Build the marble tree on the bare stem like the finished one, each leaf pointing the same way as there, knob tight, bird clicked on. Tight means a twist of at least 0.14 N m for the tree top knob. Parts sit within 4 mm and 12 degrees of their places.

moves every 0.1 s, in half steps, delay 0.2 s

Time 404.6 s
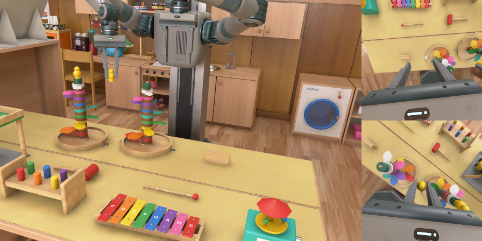C522 R433582572504597474401500484030e382488655 L499556533500600500403500524076e573510572

R621466506500548500500
R612472500500544500500 L499498503
R597482496499540498500
R584492495499534498500
R564504494499528498500e581494473
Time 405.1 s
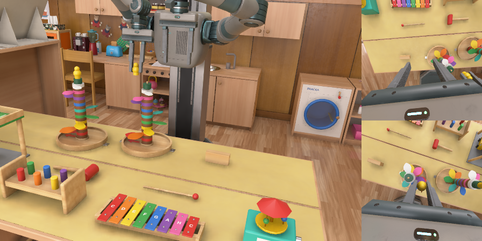C522 R458576574495597475402499518030e406475648 L500556533500600500403500524076e573510572

R549514497500520500500
R530520498500512500500
R517520500
R506512501499504498500
R501506502
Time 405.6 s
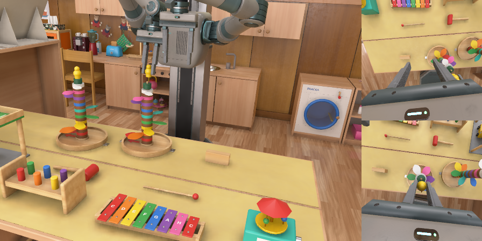C522 R470578573491597476406499534030e422472643 L500556533500600500403500524076e573510572

hold
hold
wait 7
R498498497
R493498490
R490498482
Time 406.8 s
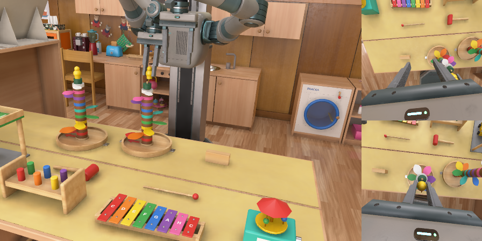C522 R470579573491597476406500535030e423473642 L500556533500600500403500524076e573510572

R490498478
R492500481
R493502486
R495504493
R498508497
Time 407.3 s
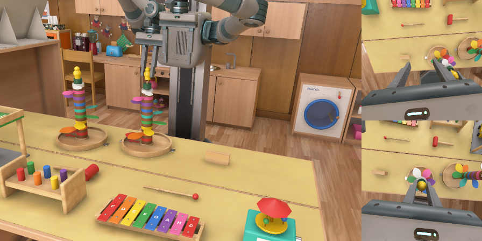C522 R469579569491597476406500535030e422475641 L499556533500600500403500524076e573510572

R498510501
R499510503
R499510503
R499508503
hold
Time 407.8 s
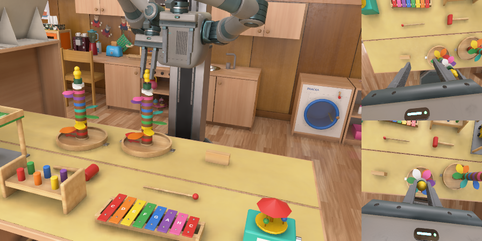C522 R468581568491597476406500535030e422476640 L500556533500600500403500524076e573510572

hold
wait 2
R499504503
R499510503
R499514503
R499514503
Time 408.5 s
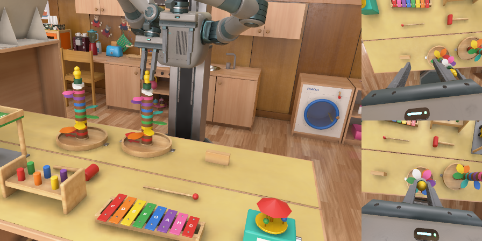C522 R469582568491597476406500535030e423477639 L500556533500600500403500524076e573510572

R499516503
hold
R499518503
hold
hold
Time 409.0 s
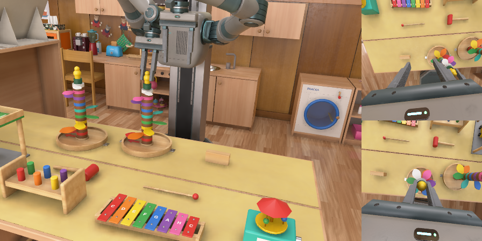C522 R469583568491596475406500535030e423477639 L500556533500600500403500524076e573510572

hold
R499510503
R499504503
R499500503
R501496504
R501494504
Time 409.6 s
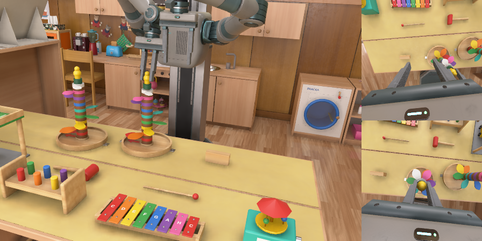C522 R468583568491596475406500535030e423477639 L500556533500600500403500524076e573510572

hold
hold
R499492503500498500540
R499490503500498500540
R499488503500500500540
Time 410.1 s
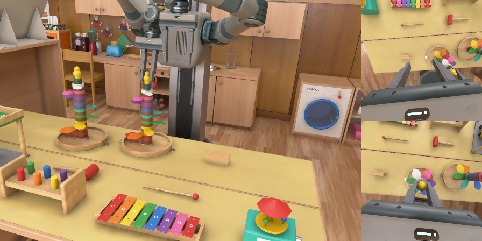C522 R468583568491597475406500535030e423477639 L499556533500600500403500524076e573510572

R499492506500500500514
R501486512
R505474521
R509450538
R505428545
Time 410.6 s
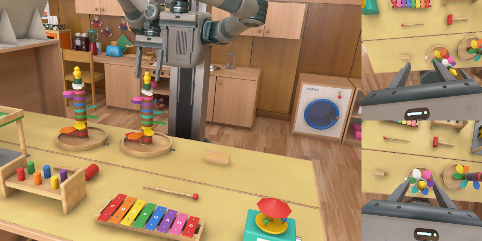C522 R469581568491597475406500535080e423476640 L500556533500600500403500524076e573510572

R479412522
R446410486
R417422443
R401440418
R401454413
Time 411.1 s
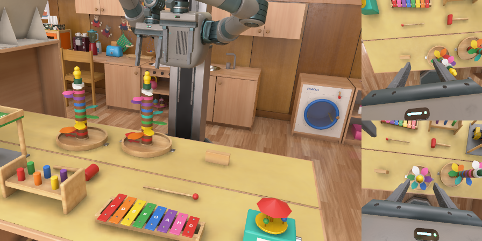C522 R467568573491596475406500535080e419470647 L500556533500600500403500524076e573510572

R409462417e477538477
R423468432
R437472444
R453480460
R466486472
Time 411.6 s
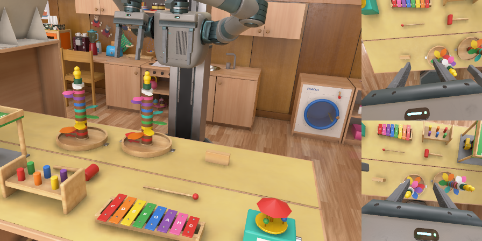C522 R448558556491597476406500534080e411476644 L499556533500600500403500524076e573510572

hold
R491496494
hold
hold
hold
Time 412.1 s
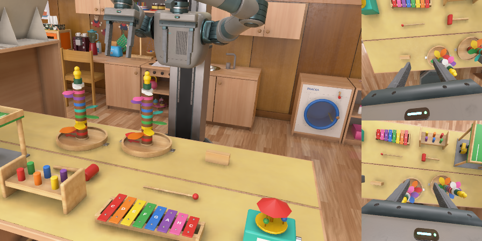C522 R442556550491597476406500535080e410479643 L499556533500600500403500524076e573510572

hold
hold
hold
hold
hold
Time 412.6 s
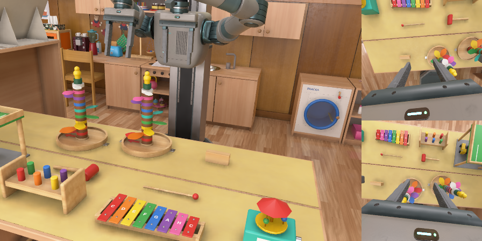C522 R442556550491597475406500535080e410479643 L500556533500600500403500524076e573510572

hold
hold
hold
hold
hold
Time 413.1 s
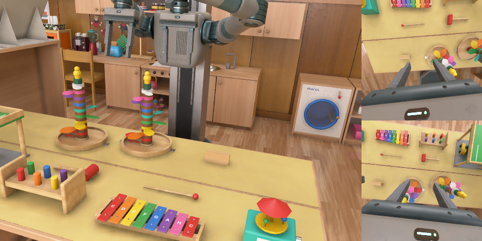C522 R442556550491597475406500535080e410479643 L500556533500600500403500524076e573510572

done
